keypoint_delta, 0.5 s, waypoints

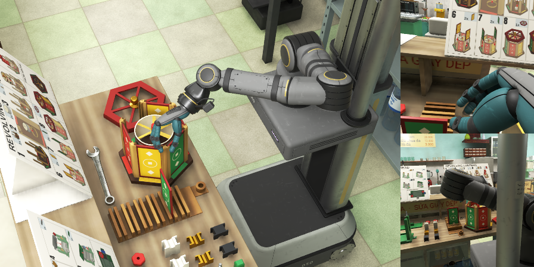R -70 1306 989, -5 77 -64, -99 -10 -4, 15, tips 13 25 105, 18 53 106, 4 54 105. Base. Camera 1507, 1 78 62, 100 -1 0

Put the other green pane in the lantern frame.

R473539448549499514554500492t500500500m500500500 B500500500
